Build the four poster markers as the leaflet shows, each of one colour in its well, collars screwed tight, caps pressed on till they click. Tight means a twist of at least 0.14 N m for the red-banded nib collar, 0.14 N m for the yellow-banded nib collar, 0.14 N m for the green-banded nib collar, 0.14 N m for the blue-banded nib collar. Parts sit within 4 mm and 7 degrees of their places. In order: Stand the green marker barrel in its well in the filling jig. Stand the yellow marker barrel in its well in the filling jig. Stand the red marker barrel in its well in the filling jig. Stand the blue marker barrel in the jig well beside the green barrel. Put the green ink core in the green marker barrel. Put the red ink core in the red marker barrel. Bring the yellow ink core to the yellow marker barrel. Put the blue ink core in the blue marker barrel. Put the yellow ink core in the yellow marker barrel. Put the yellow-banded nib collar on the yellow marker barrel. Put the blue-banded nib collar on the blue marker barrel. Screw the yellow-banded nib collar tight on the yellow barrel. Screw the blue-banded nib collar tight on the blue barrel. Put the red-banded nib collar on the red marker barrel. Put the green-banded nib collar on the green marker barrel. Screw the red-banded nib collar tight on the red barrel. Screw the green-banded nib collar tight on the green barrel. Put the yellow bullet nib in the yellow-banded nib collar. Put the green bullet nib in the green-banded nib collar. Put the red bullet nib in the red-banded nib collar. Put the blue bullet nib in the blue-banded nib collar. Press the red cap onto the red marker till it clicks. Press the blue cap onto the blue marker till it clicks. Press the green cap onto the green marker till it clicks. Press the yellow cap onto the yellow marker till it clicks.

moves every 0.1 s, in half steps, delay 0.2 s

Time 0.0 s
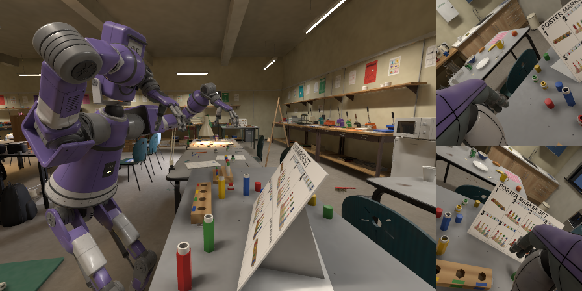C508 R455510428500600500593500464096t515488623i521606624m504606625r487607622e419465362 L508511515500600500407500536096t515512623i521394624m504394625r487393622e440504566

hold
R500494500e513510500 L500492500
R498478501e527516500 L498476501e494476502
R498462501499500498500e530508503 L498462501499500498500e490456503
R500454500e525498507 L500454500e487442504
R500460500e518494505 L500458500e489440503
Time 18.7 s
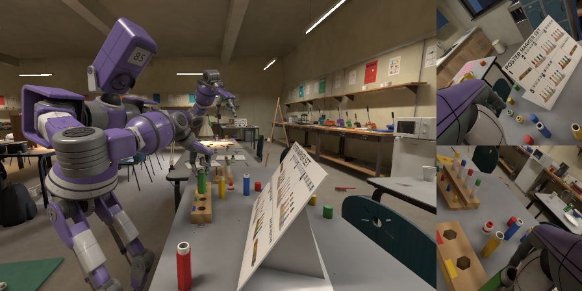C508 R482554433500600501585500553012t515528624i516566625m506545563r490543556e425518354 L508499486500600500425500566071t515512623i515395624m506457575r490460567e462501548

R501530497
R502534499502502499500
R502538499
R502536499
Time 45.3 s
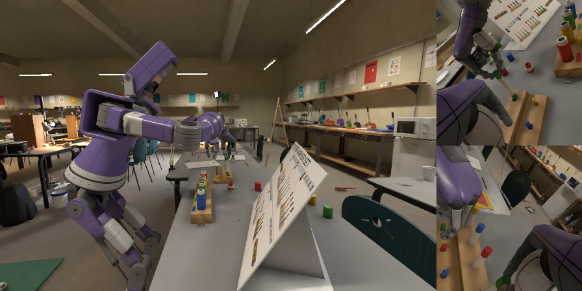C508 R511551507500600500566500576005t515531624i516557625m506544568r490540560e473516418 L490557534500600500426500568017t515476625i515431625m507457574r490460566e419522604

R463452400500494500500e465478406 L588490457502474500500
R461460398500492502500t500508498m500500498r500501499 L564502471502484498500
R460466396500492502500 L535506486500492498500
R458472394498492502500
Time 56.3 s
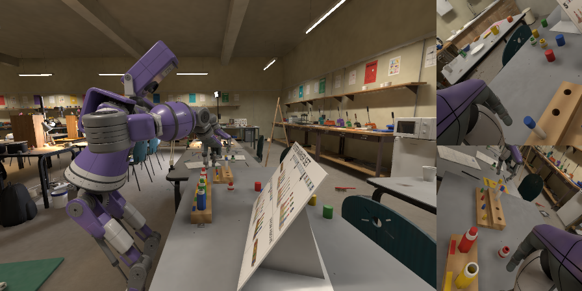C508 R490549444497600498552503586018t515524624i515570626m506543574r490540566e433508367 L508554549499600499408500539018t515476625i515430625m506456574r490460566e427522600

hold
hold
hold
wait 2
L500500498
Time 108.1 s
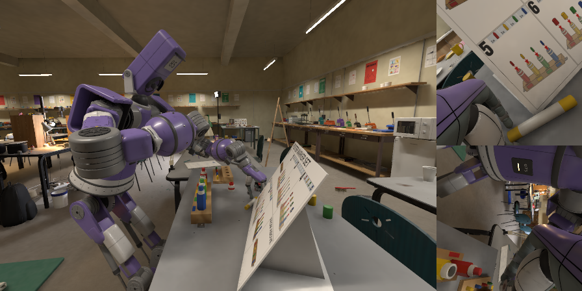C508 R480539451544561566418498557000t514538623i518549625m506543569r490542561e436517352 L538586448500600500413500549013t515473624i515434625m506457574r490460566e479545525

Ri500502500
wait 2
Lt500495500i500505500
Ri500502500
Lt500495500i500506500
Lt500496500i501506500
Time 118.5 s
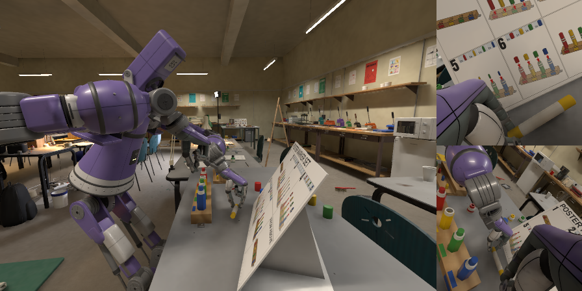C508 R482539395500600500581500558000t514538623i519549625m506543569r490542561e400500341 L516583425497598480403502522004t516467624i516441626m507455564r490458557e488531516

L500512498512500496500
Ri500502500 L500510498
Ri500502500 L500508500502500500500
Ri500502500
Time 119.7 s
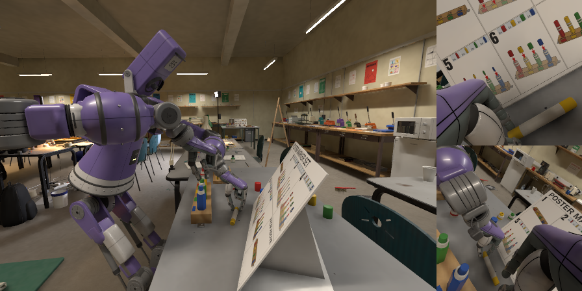C508 R489547396502599513590492542010t514528623i517563628m506543572r490541564e402502341 L516586424499599489403502522006t516468625i516439626m507455564r490458557e488531511

R551570504537546506500t501500500 L510442514502506500500t500508500i500492500m500501503r500501503e515464518
R551574504538546508500 L521436529504512499500t499512499i500487499r500501505e516454534
R551576504536542510500t500501501 L539446554508522497500t499512499i500487499m500503505r500502506e512454559
R547576504534538513500t500501501 L555462578510528496500m500502504r500501505e507458578
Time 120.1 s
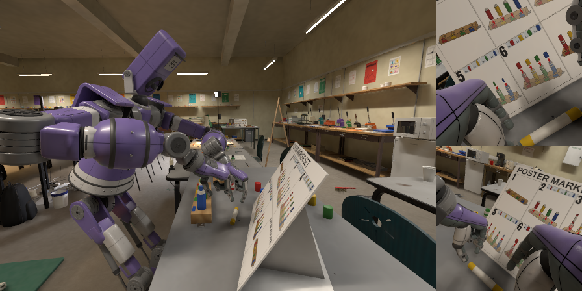C508 R500561398507592538599490507022t515521624i515572626m506543574r490540566e406508342 L517576426499599490403502525015t516474625i515433626m507456566r490459559e490527513

R539566504526528510500t500501500 L561478587510530498500t500504500m500500506
R527548504515518506500t500501500 L558488582510528498500r500500502
R514526502t500501500 L547498565508520499500
L532504545504512501500
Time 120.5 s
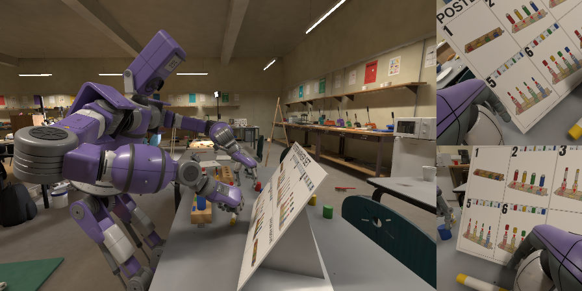C508 R509575400511583555598499482020t515523624i515572626m506543574r490540566e414517344 L528569443500600497410502545029t515484624i515423625m507457573r490460565e491518528

L516504524502506502500
hold
L500502500
hold
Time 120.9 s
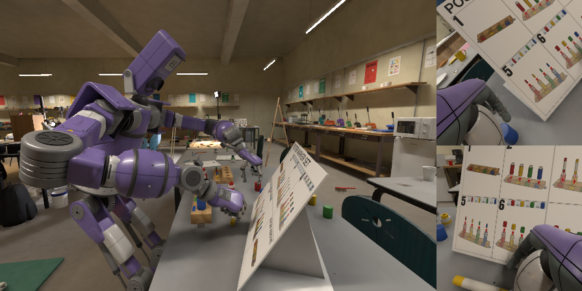C508 R510577400512582556598500479020t515523624i515572626m506543574r490540566e416519345 L534569451500600500415500552030t515485624i515423625m507457574r490460566e490516536

R500502500
hold
R500504500
R498512500500502500500
R496522501
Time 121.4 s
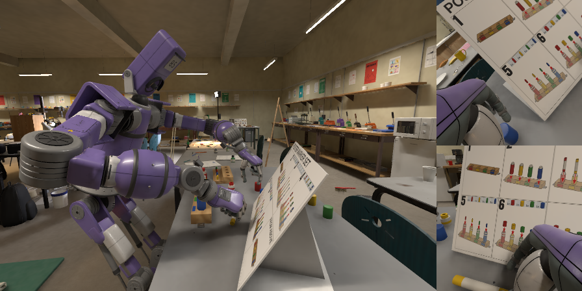C508 R510578400512582556598500479020t515523624i515572626m506543574r490540566e416519345 L534569451500600500414500552030t515485624i515423625m507457574r490460566e490516536

R498528500500502500500
R498532500
R498526500500502500500
R500518500
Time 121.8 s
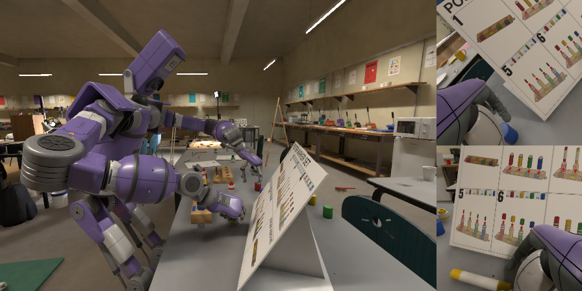C508 R510583400513582556598500478020t515523624i515572626m506543574r490540566e416521346 L534569451500600500414500552030t515485624i515423625m507457574r490460566e490516536

hold
hold
hold
hold
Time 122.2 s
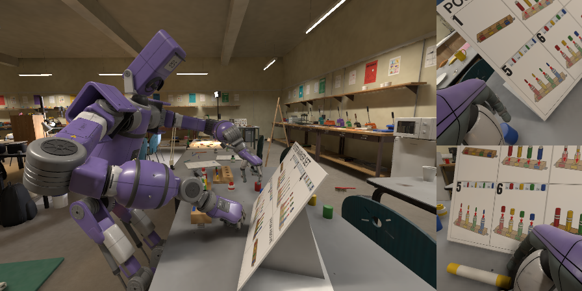C508 R510586400513582556597500477020t515523624i515572626m506543574r490540566e416523347 L534569451500600500414500552030t515485624i515423625m507457574r490460566e490516536

Rt500501500
R500500500
hold
R500502500
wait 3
Rt500504500i500496500
hold
Rt500504500i500496500
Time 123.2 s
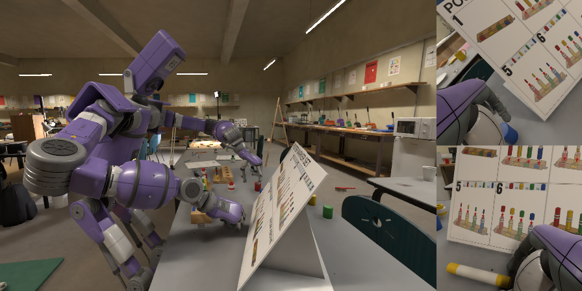C508 R510586400513582556597500477019t515524624i515572626m506543574r490540566e416524347 L534569451500600500414500552030t515485624i515423625m507457574r490460566e490516536

Rt500504500i500496500
Rt500504500i500496500
Rt500504500i500496500
Rt499504500i500496500
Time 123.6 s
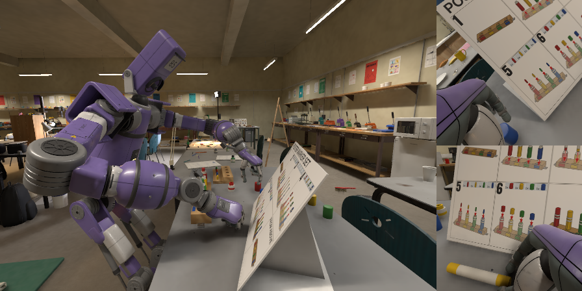C508 R510586400513582556597500477011t515530624i515567626m506543574r490540566e416524347 L534569451500600500414500552030t515485624i515423625m507457574r490460566e490516536

Rt499504500i500496500
Rt500504500i501495500
Rt500504500i500495500
Rt501503499i501496499r500500499
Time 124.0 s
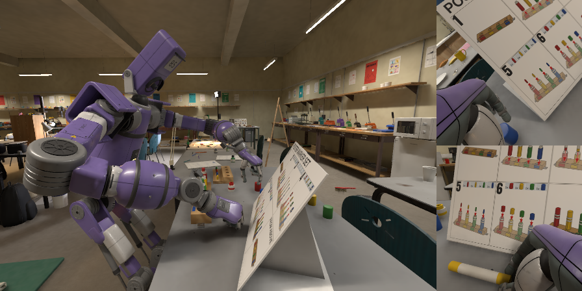C508 R510586400513582556597500477004t515534624i515563626m506543574r490540566e416524347 L534569451500600500414500552030t515485624i515423625m507457574r490460566e490516536

Rt501507497i501492497m500500498r500500497
Rt501508497i502491497m500500497
Rt501510497i501491497m500500497r500500497
Rm500500497r500500497
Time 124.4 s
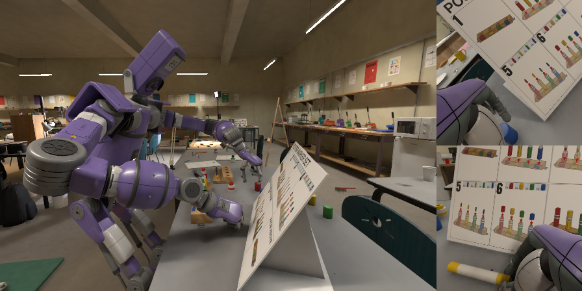C508 R510586400513582556597500477002t515535624i516561626m506544573r490540564e416523347 L534569451500600500414500552030t515485624i515423625m507457574r490460566e490516536

Ri501491497m500500497r500500497
Ri501490497m500500497r500500497
hold
Rm500500497r500501497
hold
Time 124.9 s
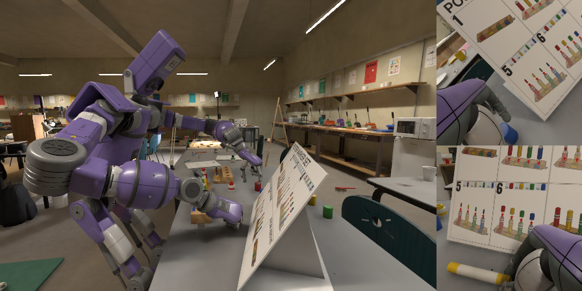C508 R510586400513582556597500477002t515535624i516560626m507544569r490540560e416524347 L534569451500600500414500552030t515485624i515423625m507457574r490460566e490516536

R500496500
Rm500500497r500501498
R500494500
hold
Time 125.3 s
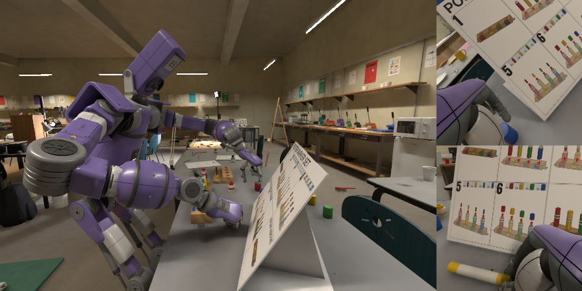C508 R510586400513582556597500477002t515535624i515560626m507544566r490541557e416523347 L534569451500600500414500552030t515485624i515423625m507457574r490460566e490516536

Rm500501499r499501500
hold
hold
R500486500
R500472500t500508498i501491498
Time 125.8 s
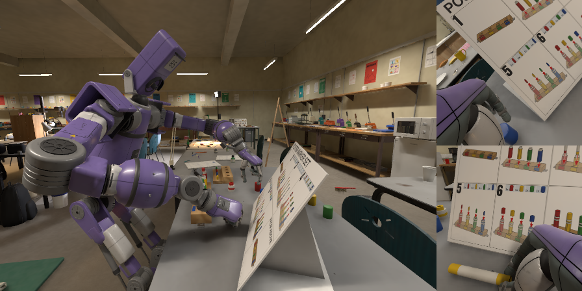C508 R510585400513582556597500477002t515535624i515560626m507545563r489543556e416523346 L534569451500600500414500552030t515485624i515423625m507457574r490460566e490516536

R500458500
R498450502t501508498m500500501
R500440500
R500434500i501492497r500500501
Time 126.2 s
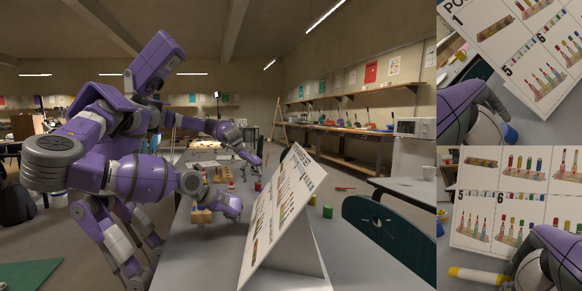C508 R510580400513582556597500477003t514535624i515560626m507545563r489543556e415521346 L534569451500600500414500552030t515485624i515423625m507457574r490460566e490516536

R500432500
R500434500
R500438500
R500444500
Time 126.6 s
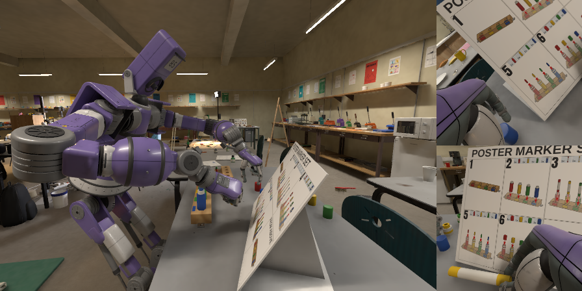C508 R510566400513582555597500477003t514535624i515560626m507545564r489543557e414516344 L534569451500600500414500552030t515485624i515423625m507457574r490460566e490516536

R500456500
R500466500
R502480500
hold
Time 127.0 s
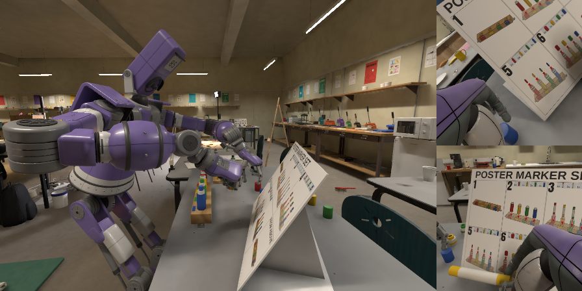C508 R510554400513582555597500477003t514535624i515560626m507545564r489543557e413512343 L534569451500600500414500552030t515485624i515423625m507457574r490460566e490516536

hold
hold
R492494513508486497500 L479478509500504500500t500499500
R484488527513470492500 L457454519500510500500
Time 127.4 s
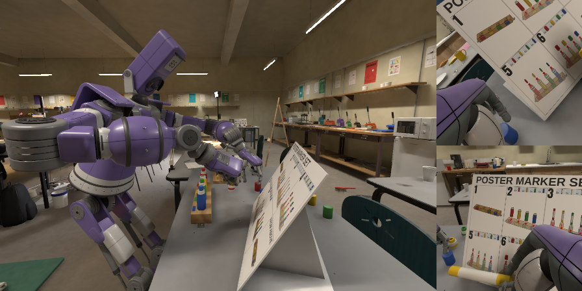C508 R510552400513582556597500477003t514535624i515560626m507545564r489543557e413511343 L534569451500600500414500552030t515485624i515423625m507457574r490460566e490516536

R481480533518458485500 L438430528500516498500
R480478536519450481500 L426416532500520500500
R483474535520446476500 L419410536500522502500e479450560
R483474535520444472500 L413412539500524502500e475448559
